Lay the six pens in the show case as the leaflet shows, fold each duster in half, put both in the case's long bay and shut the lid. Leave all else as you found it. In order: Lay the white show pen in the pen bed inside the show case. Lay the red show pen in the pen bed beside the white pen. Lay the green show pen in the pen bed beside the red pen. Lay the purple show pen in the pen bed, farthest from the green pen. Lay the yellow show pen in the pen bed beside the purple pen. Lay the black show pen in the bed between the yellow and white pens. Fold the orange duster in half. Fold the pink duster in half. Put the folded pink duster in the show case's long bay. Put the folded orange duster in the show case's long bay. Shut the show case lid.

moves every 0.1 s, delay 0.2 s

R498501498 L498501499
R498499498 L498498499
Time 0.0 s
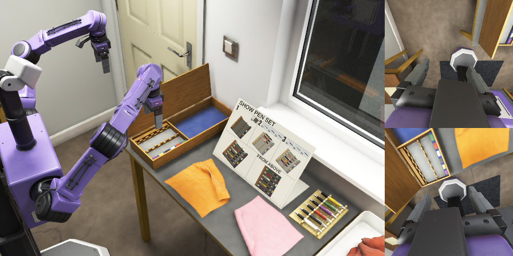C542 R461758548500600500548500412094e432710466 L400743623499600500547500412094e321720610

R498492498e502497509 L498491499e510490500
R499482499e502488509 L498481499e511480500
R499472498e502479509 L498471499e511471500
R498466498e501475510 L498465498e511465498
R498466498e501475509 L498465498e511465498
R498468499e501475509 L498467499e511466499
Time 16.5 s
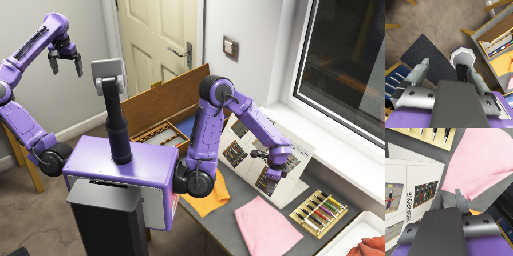C542 R579797491499600502462501407032e519681493 L375725581500600499598500481094e336701514

R575510453499529499496
R568522461499525499500
R556535469499521499500
R538543479499514499500e547536495
R522542487500509499500e535531497
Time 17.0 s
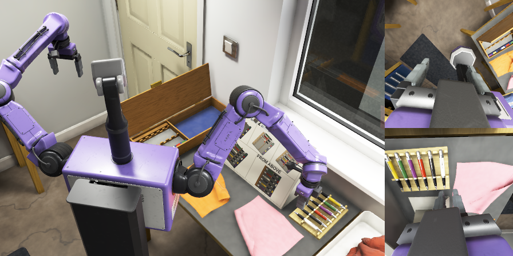C542 R605801473499600500432500426021e542689490 L375725581500600499598500481094e336701514

R510531494e521521499
Re511511499
hold
hold
hold
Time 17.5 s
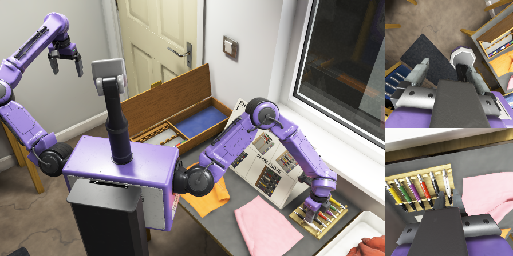C542 R613813468500600500425500434021e555700489 L375725581500600499598500481094e336701514

hold
R502510500
R504518500
R504524500
R503523500
R502518500
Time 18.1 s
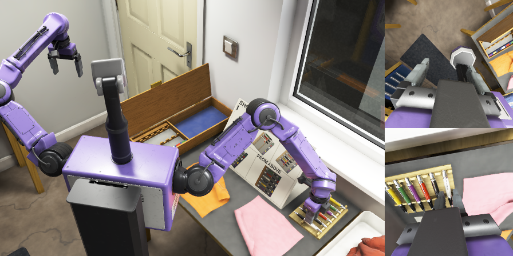C542 R613815468500600500425500434021e557701488 L375725581500600499598500481094e336701514

R501513500
R500508500
hold
hold
R500500500500500500487
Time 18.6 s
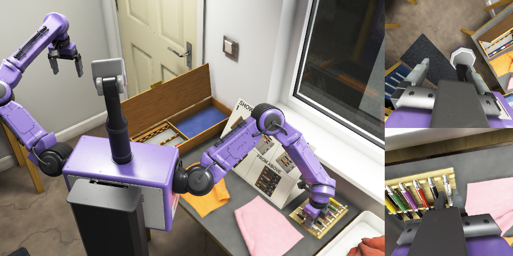C542 R614822468500600500425500434021e560705488 L375725581500600499598500481094e336701514

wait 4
R500500500500500500495
hold
hold
R500486500
R499471500500499500500
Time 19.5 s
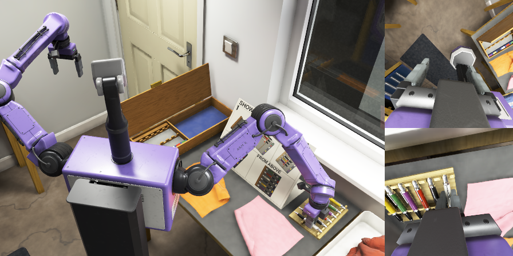C542 R614822468500600500425500434013e560706488 L375725581500600499598500481094e336701514

R494454499500494500500
R487446497500487500500
R476450496500476500500
R467460497500466501500
R457472505500459501500
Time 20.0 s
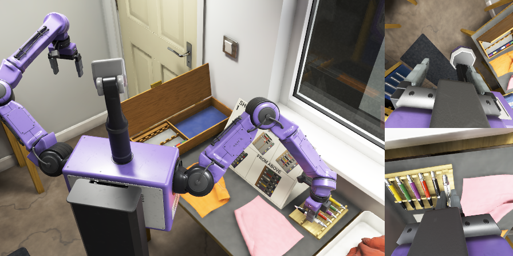C542 R612810468501600500430500429013e555699488 L375725581500600499598500481094e336701514

R451481516500455501500e459470498
R445487531500454501500e454473502
R442490544499453500500
R438492555499453500500
R436494561500453500500
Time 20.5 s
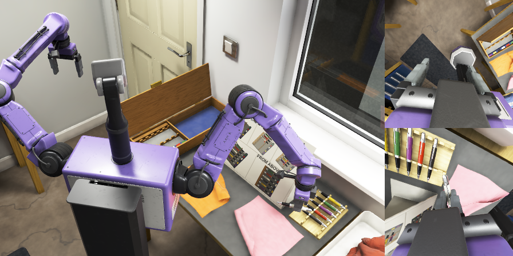C542 R596800473500600500475500403013e540686486 L375725581500600499598500481094e336701514

R434496565500454501500
R432497566500455501500
R431498567500455501500
R429499566500456501500
R428499565501457501500
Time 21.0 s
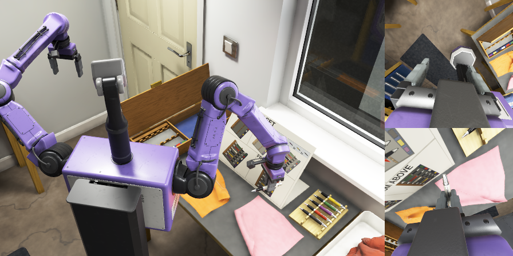C542 R572798496501600499534499406013e521679488 L375725581500600499598500481094e336701514

R427500564501458501500e461499501
R426500563501458501500e464502503
R425501563500459501500e466504505
R424502562500459502500e474505506
R423502561500460502500e486505506
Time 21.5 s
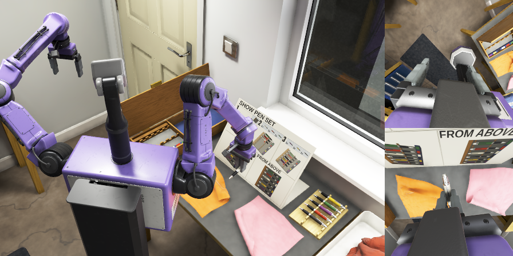C542 R547798520501600499578499438013e504678489 L375725581500600499598500481094e336701514

R422503561501460502500e496506509
R422503561501461502500e501507513
R421504560501462501500e504511519
R421504560501463501500e504515525
R420505559501464501500e505520530
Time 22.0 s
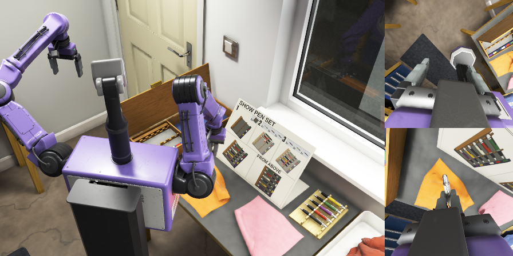C542 R519799543501600499599499485013e497680492 L375725581500600499598500481094e336701514

R419505559501465502500e502525534
R419506558501466502500e500530537
R419507557501466502500e498536540
R421509555501468501500e498543542
R425513551501470501500e497549542
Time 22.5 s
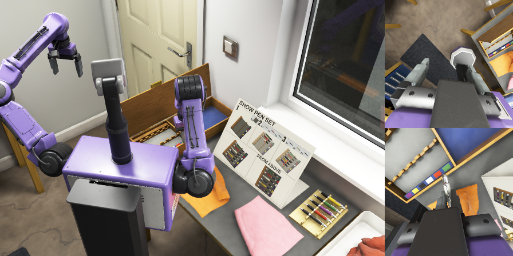C542 R491801565501600499595500531013e498688503 L375725581500600499598500481094e336701514

R438517542501476501500e497549537
R454521532501483501500e498545530
R473517520501490501500
R486511510
hold
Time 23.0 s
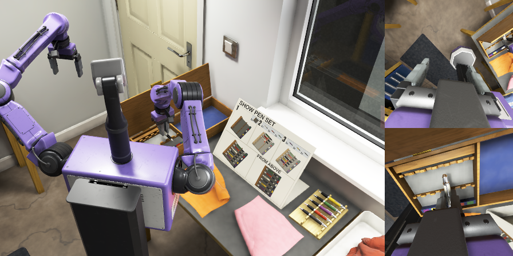C542 R467807582501600499579500561013e496704518 L375725581500600499598500481094e336701514

R498501501
hold
hold
R500507500e505505503
R499514499500500501500e507510506
R499519499e507513507
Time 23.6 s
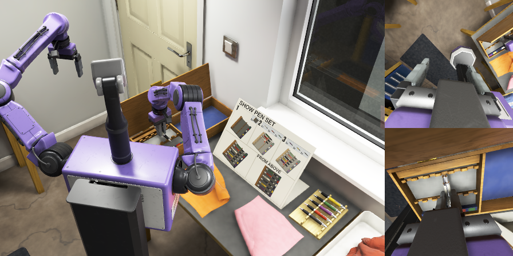C542 R465809583500600500577500563013e496709520 L375725581500600499598500481094e336701514

R499520499e504512506
R499516500
R500513500501500500510
R500508500501500500505
hold
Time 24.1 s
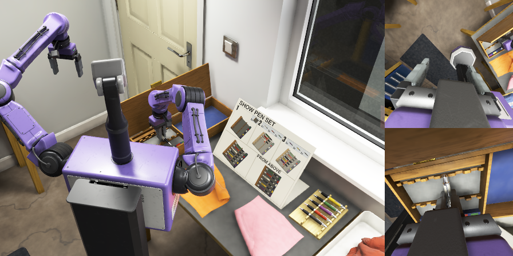C542 R464815583499600499577501563013e498713522 L375725581500600499598500481094e336701514

hold
hold
hold
hold
R500485500
R502471498500501500500
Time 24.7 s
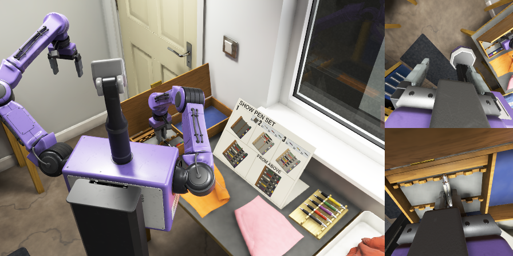C542 R464817583499600500577500563018e498714523 L375725581500600499598500481094e336701514

R514458491500505500500
R528455480499511500500
R547463468499519500500
R562474458499525500500
R572485450499530500500
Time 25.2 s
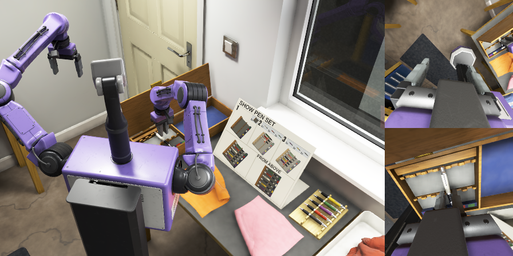C542 R468805581500600500581500559018e500706519 L375725581500600499598500481094e336701514

R577491446499533500500
R578494444499534500500
R578495443499535500500
R578496442499536500500
R578496441499537500503
